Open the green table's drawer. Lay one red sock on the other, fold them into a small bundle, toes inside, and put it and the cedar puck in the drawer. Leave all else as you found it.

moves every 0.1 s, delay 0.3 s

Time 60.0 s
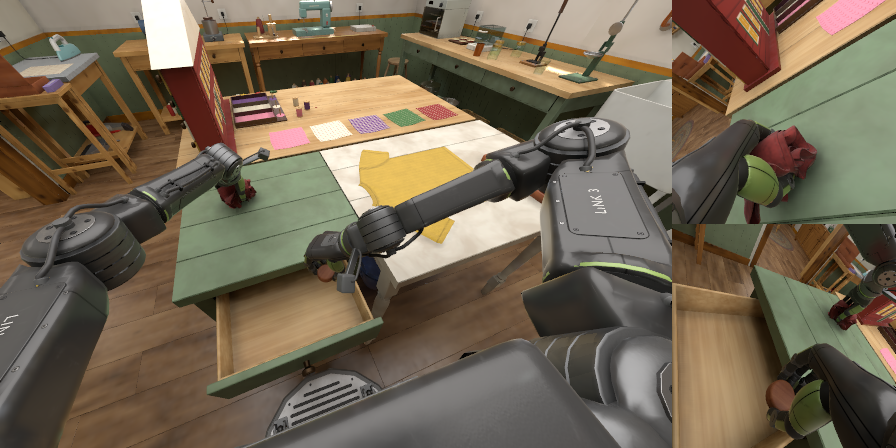C549 R492619318500600500409500541035t515520624i521570625m504571625r488564622l472567609e585546323 L421624387500600500558500419015t518460619i521432624m504428624r487426622l472425609e417563292 E482549

L512484457500514500500t499503501i500501500
L516494451500516500500t499503500m500501500
L517500449500518500500t499502500l500501500e463496472
L518501449499518500500t499501500e468497472
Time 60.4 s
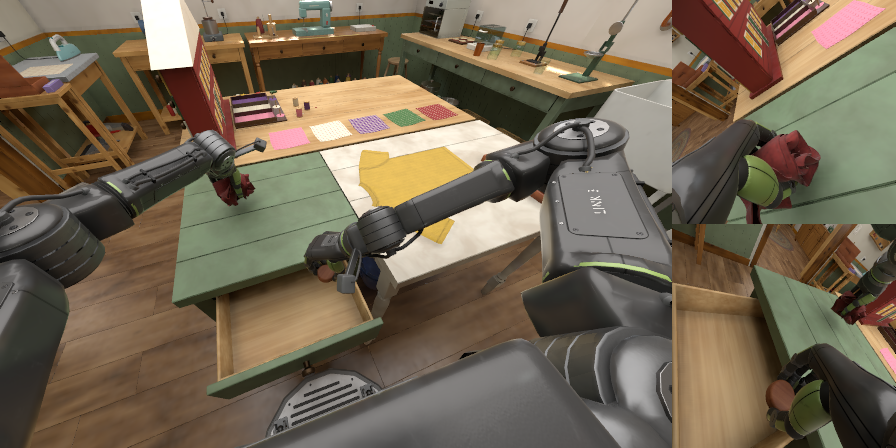C549 R492620317500600500409500541035t515520624i521570625m504571625r488564622l472567609e585546323 L424613380500600500551500414021t516468623i521434625m504431625r487434622l472433609e406556287 E482549

L518500448499518500500e472498473
L518500449500518500500t500500501i500500501e475499473
L518501448500519500500r500501500e478499474
L518501448499519500500e481500475
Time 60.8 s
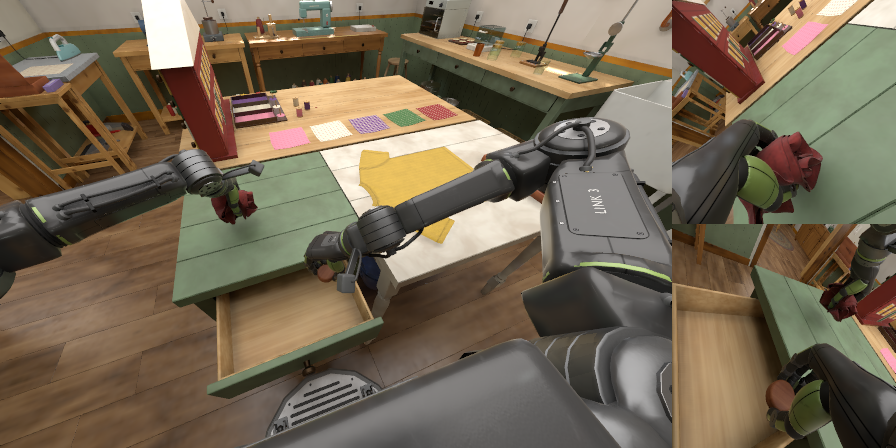C549 R492620318500600500409500541035t515520624i521570625m504571625r488564622l472567609e585546324 L431612360500600500529501404024t515472623i521434625m504432625r487436621l473435609e390554276 E482549

L518501448499518500500r500502500l500501500e482500475
L518501449499518500500m500501501e485500477
L518501449499518500500l500501500e486502477
L518501449499518500500i500502499m500501500l500501500e487500478
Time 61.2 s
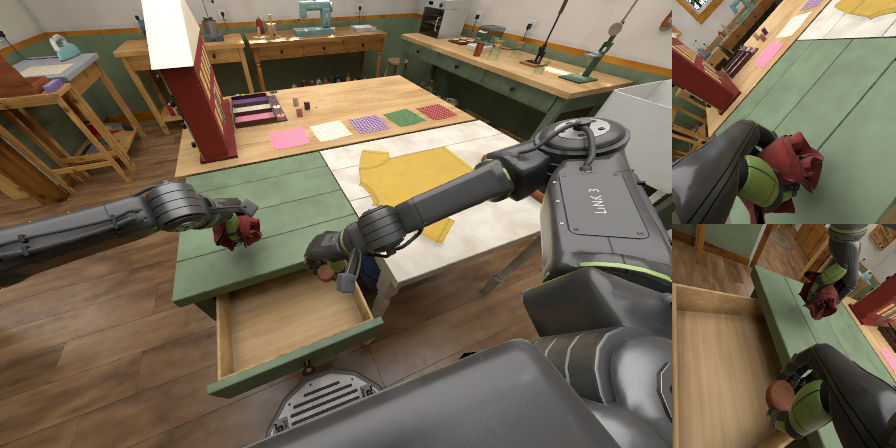C549 R492619318500600500409500541035t515520624i521570625m504571625r488564622l472567609e585546324 L440612335500600501499501400025t516473625i521433626m504432625r487437621l473435609e379553262 E482549

L518503449499518500500t499498500r500502500l500501500
R501500498 L517506451500518500500
R503509492 L514520460500513500500
R505521484 L510534472
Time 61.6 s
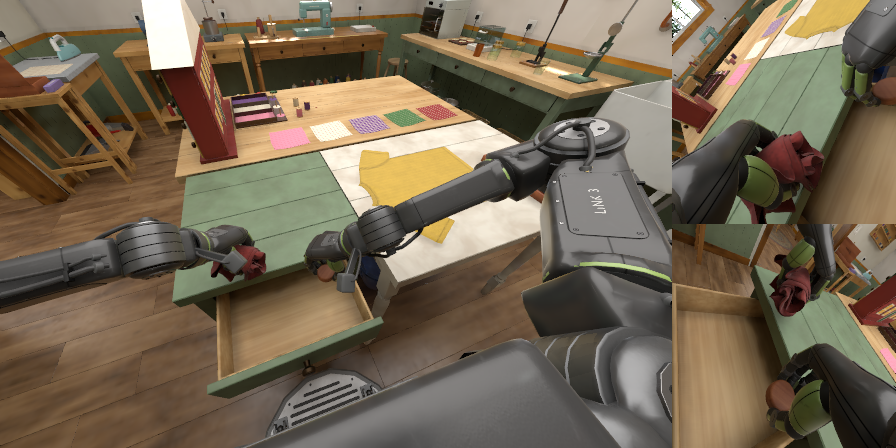C549 R492619318500600500409500541035t515520624i521570625m504571625r488564622l472567609e585546324 L448613313499600500473500404024t516473625i521434625m504433625r487438621l472437609e374554253 E482549

R505534485 L507544484499501499500m500501500
R503543489 L504549492e504528500
R502548494 L501551497
R501548497e499543494 L500550499l500501500
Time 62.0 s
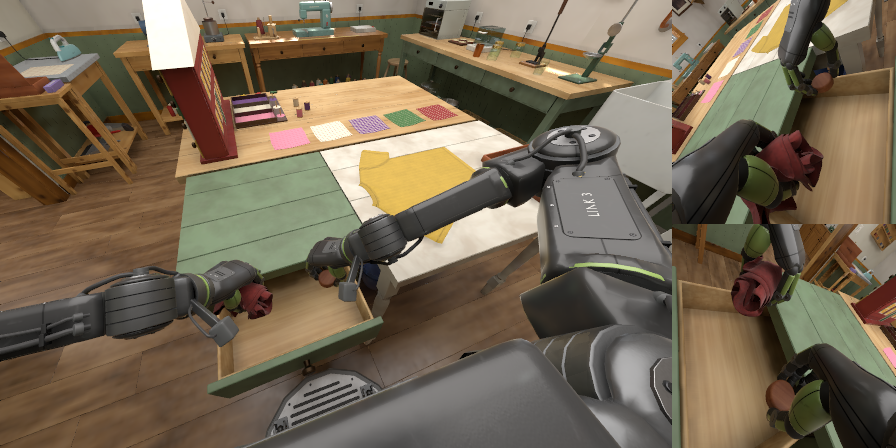C549 R493626314500600500409501541035t515520624i521570625m504571625r488564622l472567609e585554324 L453624299500600500459500409023t515472625i521435625m504433625r487439622l472437609e373563249 E482549

R501543499 L500546499
R501536499e500532491 L501540499
R501527499e502526491 L501530500
R500518499 L500519500
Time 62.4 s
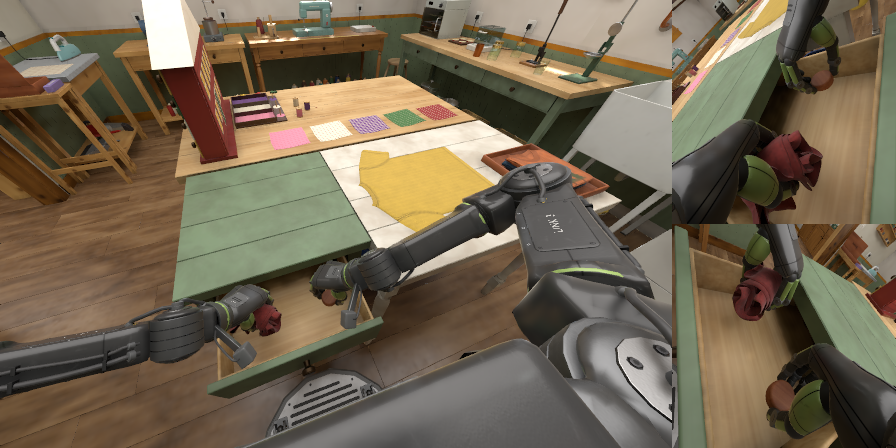C549 R494646312501600499409501541035t515520624i521570625m504571625r488564622l472567609e584570323 L454646297500600499459499409023t515472625i521435625m504434625r487439622l472438609e376575248 E482549

R500509500 L500509500
hold
hold
L500499499
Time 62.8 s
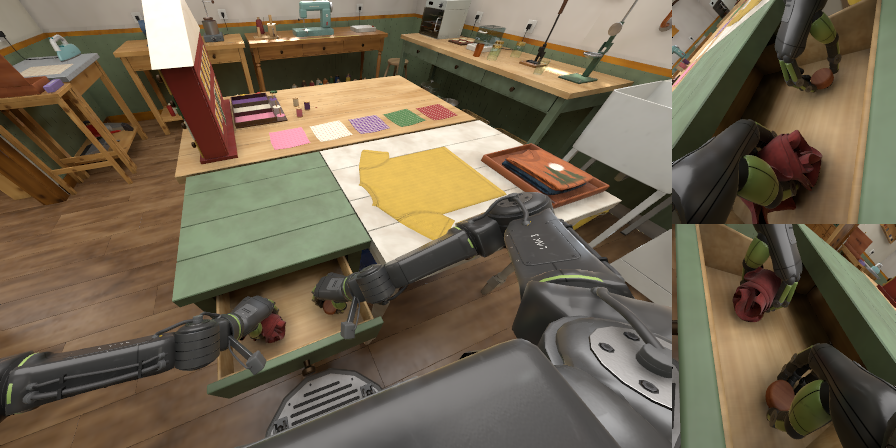C549 R494657312501600500409501541035t515520624i521570625m504571625r488564622l472567609e584578320 L454657297500600499458499409023t515472625i521435625m504434625r487439622l472438609e377580248 E482549

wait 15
Rt500508499i500495499m501498500 Lt500500499m500499500r500499500l500499500
Rt500502500i500499500m500499500 Lt499509501i500491502m500490502r500489502l499490502
Rt500498500i500502500m500501500r500502500l500502500 Lt499523501i500477502m500481502r500476502l499475501
Rt500497500i500504500m500504500r500504500l500504500 Lt500528500i500472500m500478501r501471500l500472498
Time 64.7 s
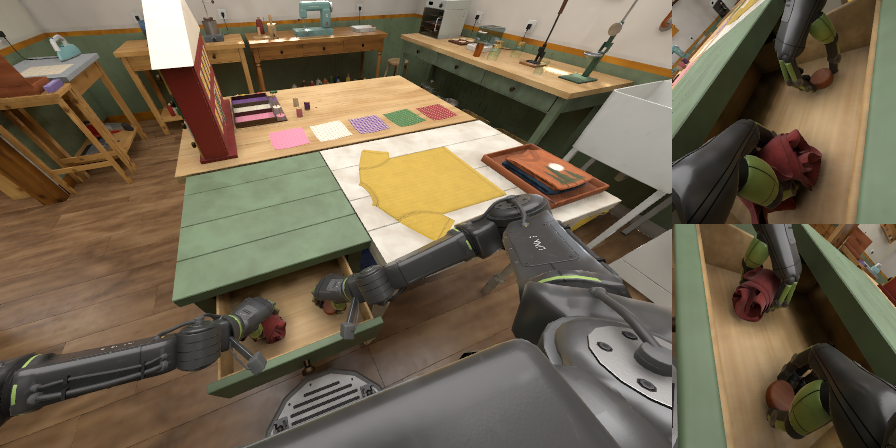C549 R494657312500600500409500541035t515520624i521570625m504571625r488564622l472567609e584578320 L454658297500600500459500409023t515472625i521435625m504434625r487439622l472438609e377581248 E482549

Rt500494500i500508500m500508500r500509500l500509500 Lt500521499m500482499
Rt500489500i500512500m500512500r500514500l500516500 Li500490498m500487498r500487498l502490496
Rt500492500r500512500l501513500 Lt500504499r500493499l500492497
Rt500496500r500511499 Lm500497499
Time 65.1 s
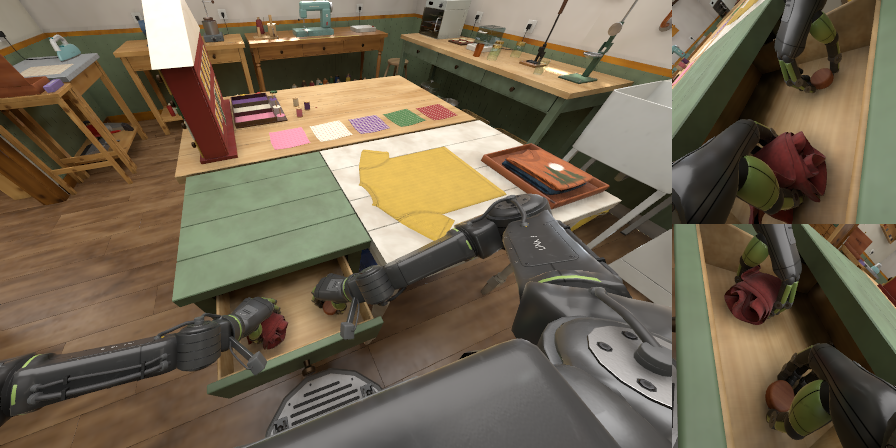C549 R494657312500600500409500541040t515518624i521572625m504573626r488566622l472568609e584578320 L454658297500600500459500409062t515492626i521414627m504416627r487417624l471414610e377581248 E482549

Rl501504500
Rr500504500l500503500
R501496499 L500496499
R501488499 L500488499
